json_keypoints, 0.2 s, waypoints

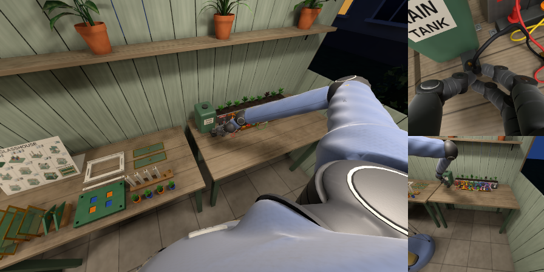R 777 -440 923, 61 -3 -79, -34 -91 -22, 0, tips 0 -11 175, 15 17 179, -15 2 174. Base. Camera 128 -41 1733, 61 -26 -75, -40 -92 0
{"arm": {"points": [704.4, -437.1, 1018.1, 780.7, -431.4, 925.1, 773.9, -449.6, 920.6], "thumb": [0.0, -10.9, 175.2], "index": [15.2, 16.8, 178.7], "middle": [-15.2, 2.3, 173.8]}, "base": [0.0, 0.0, 0.000]}

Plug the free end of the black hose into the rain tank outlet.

{"arm": {"points": [722.3, -427.1, 1015.3, 799.6, -421.3, 923.1, 793.2, -439.8, 918.8], "thumb": [0.0, 0.9, 170.0], "index": [15.2, -4.4, 169.6], "middle": [-15.2, -0.7, 172.8]}, "base": [0.0, -0.1, -0.001]}
